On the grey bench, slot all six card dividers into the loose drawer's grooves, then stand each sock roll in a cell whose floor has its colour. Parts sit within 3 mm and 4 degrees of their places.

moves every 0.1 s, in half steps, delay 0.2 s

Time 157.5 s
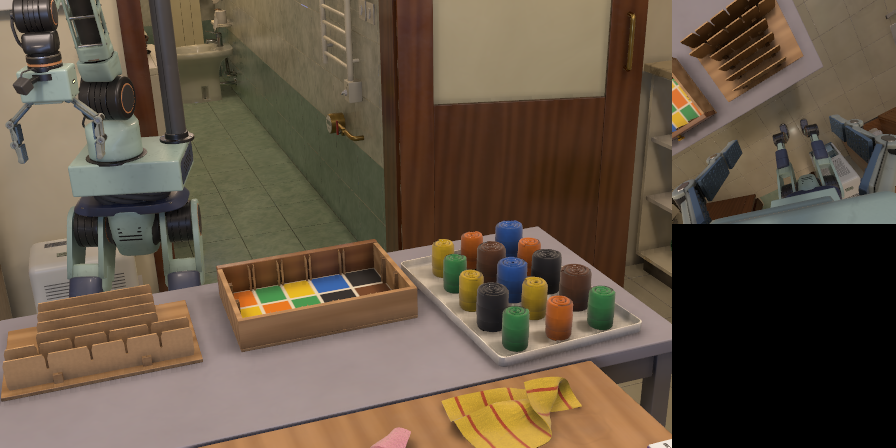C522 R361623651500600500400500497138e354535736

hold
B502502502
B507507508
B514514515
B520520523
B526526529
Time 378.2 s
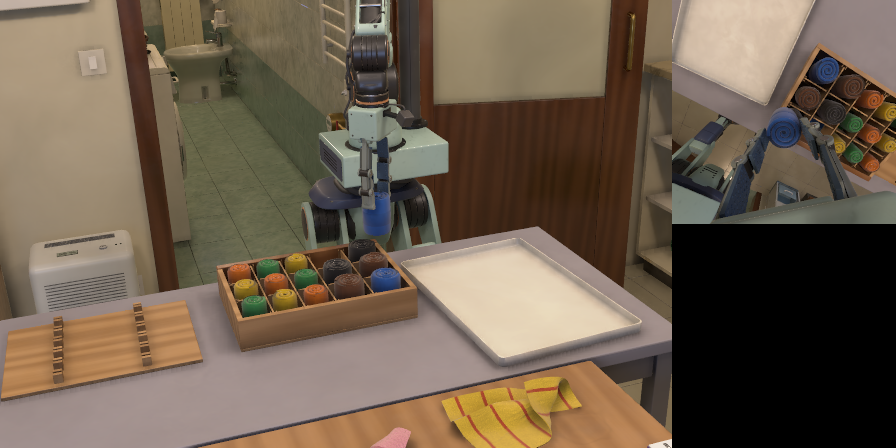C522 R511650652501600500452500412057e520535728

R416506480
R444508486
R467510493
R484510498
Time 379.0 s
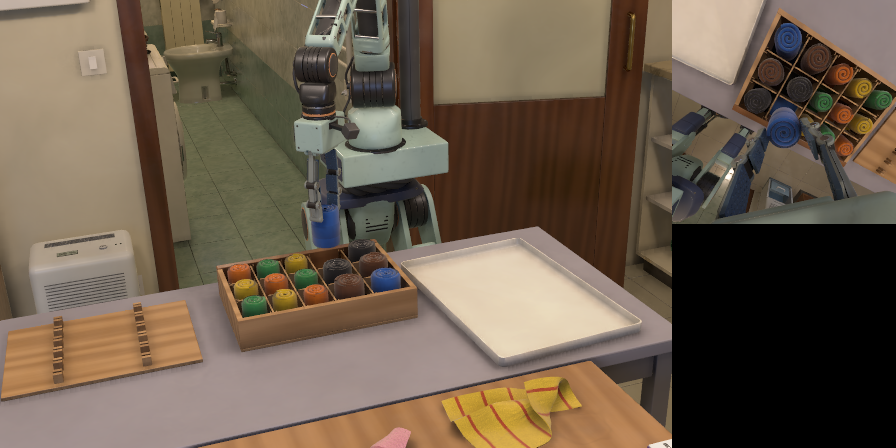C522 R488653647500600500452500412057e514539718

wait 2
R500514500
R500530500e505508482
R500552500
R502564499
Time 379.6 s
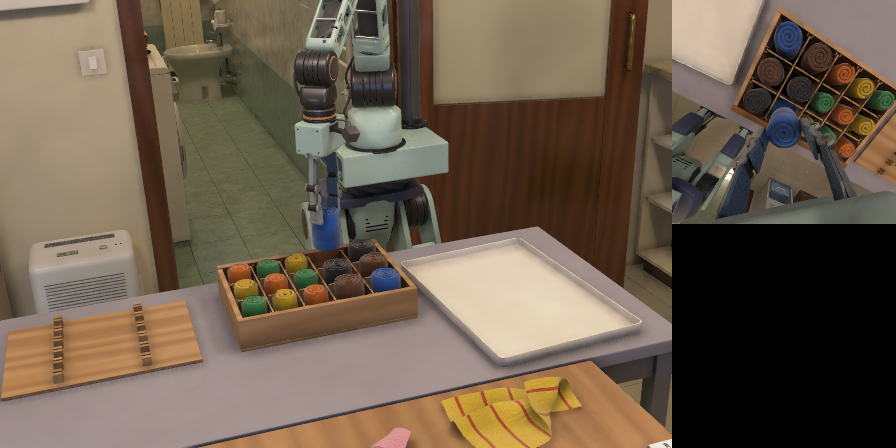C522 R488655647500600500452500412057e513539718

R500568500
R500562500
R500544500
R501530502
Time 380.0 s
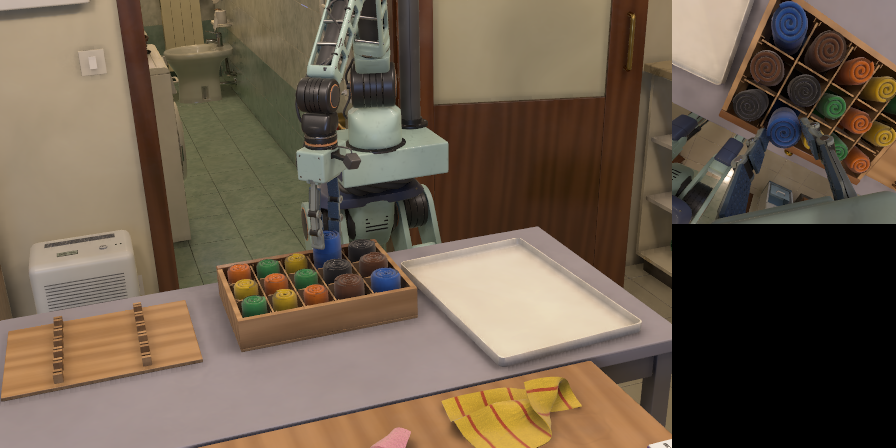C522 R488669647500600500452500412057e513543711

R500518500
R500512500
R500506500
hold
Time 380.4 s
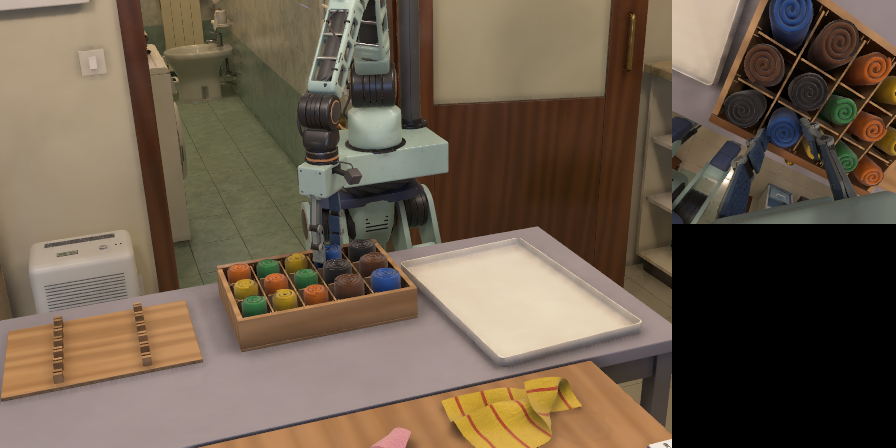C522 R488675647500600500452500412057e513546706

R500504500
hold
hold
R500500500
hold
hold
hold
R500500500500500500511
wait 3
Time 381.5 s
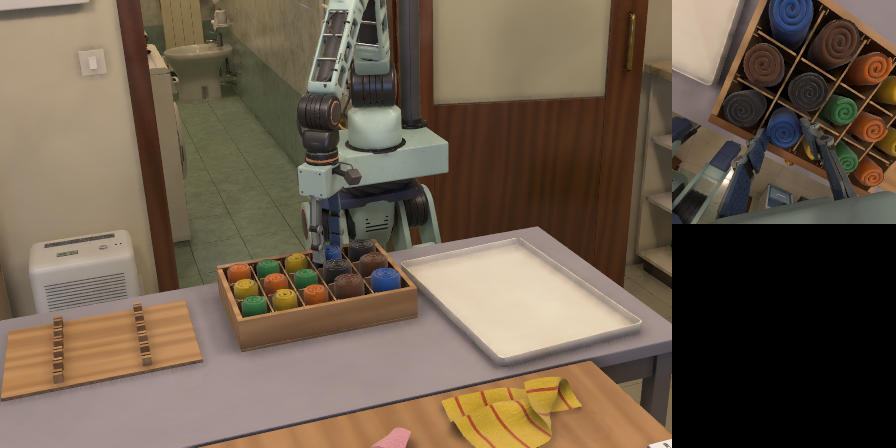C522 R488675647500600500452500412058e513546706

R500496500
R500486500
R500468500
R499442498
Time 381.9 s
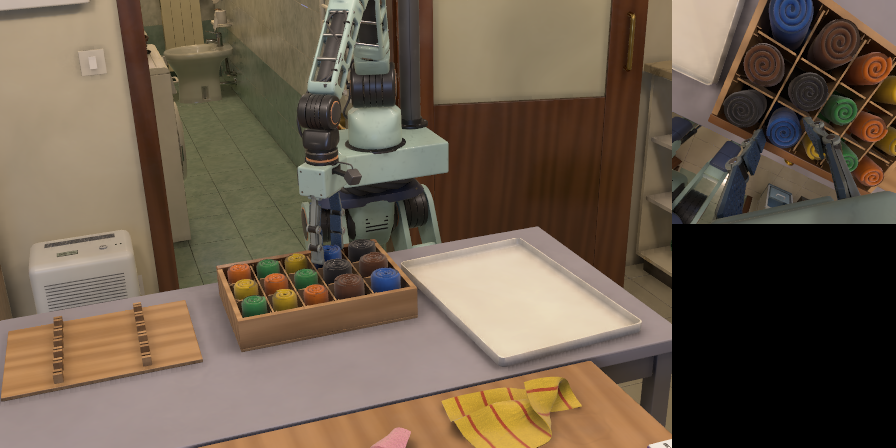C522 R488675647500600500452500412068e513546706

R497422495500500500540
R490416492502500499540
R480414484502500499540
R470416476500500500540
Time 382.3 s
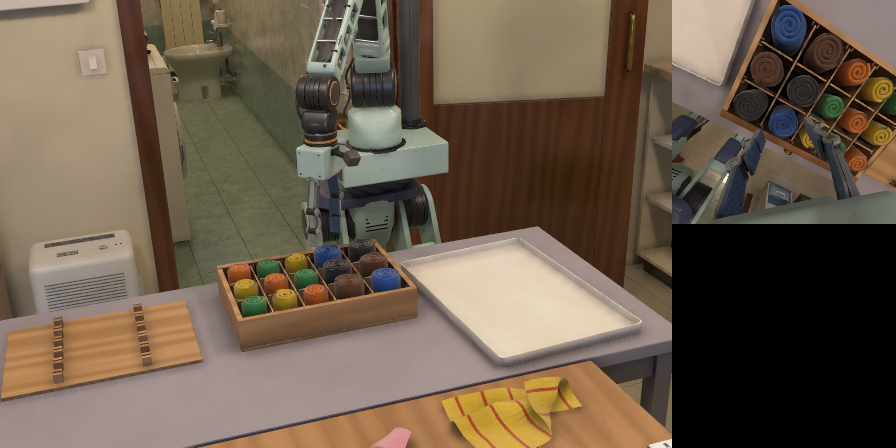C522 R488664647500600499452499412070e513542713

R464426471500500500540
R463446469503500501531
R464464471
R474480479500500500500
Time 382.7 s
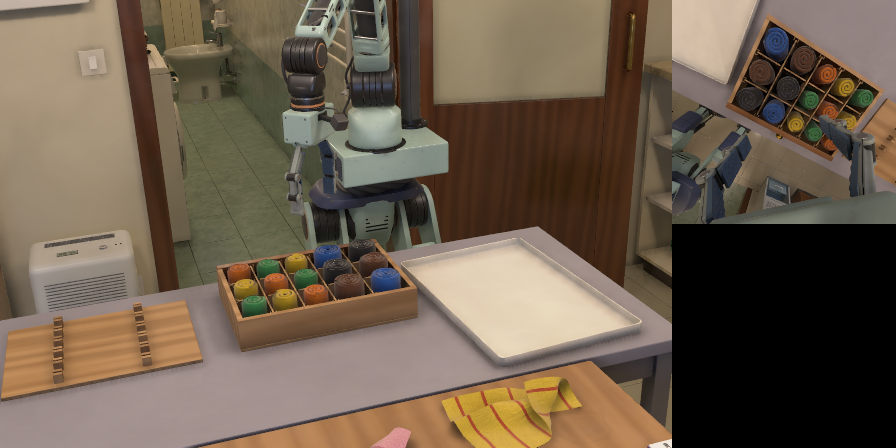C522 R482645642500600499452500412121e512540716

R482488488
R490494492
R494498494
R498500497
